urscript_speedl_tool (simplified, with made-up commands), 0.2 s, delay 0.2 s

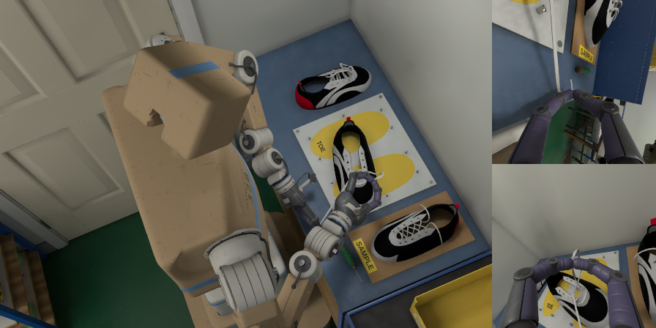R 154 1461 606, 61 19 77, 57 56 -60, 0, tips 0 -8 130, 0 5 132. L 2 1619 529, 54 53 -65, 34 -85 -41, 0, tips 0 4 146, 0 -6 148. Base. Camera 1660, -11 90 41, 99 12 0

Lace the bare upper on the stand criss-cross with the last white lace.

right: speedl(in_tool([-0.001, -0.002, 0.001, 0.00, 0.00, 0.00]), a=5)
right: rq_move(255)
right: set_thumb([0.000, 0.000, 0.000])
right: set_index([0.000, 0.000, 0.000])
left: speedl(in_tool([0.000, 0.000, 0.000, 0.00, 0.00, 0.00]), a=5)
left: rq_move(212)
left: set_thumb([0.000, 0.059, 0.013])
left: set_index([0.000, -0.086, 0.020])
set_base([0.000, 0.000, 0.00])
